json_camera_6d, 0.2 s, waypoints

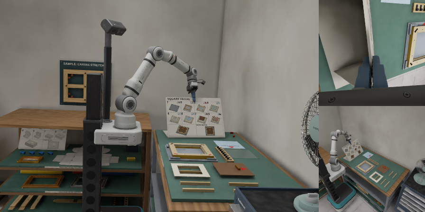R 254 -43 2213, 4 94 -34, 17 -35 -92, 3. Base. Camera 567, 5 -99 -16
{"arm": {"position": [0.254, -0.043, 2.213], "rotation": [0.984, 0.023, 0.176, 0.173, -0.346, -0.922], "gripper": 0.003}, "base": [0.000, 0.000, 0.000]}

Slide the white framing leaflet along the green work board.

{"arm": {"position": [0.221, -0.047, 2.222], "rotation": [0.973, 0.015, 0.231, 0.221, -0.345, -0.912], "gripper": 0.000}, "base": [0.000, 0.000, 0.000]}
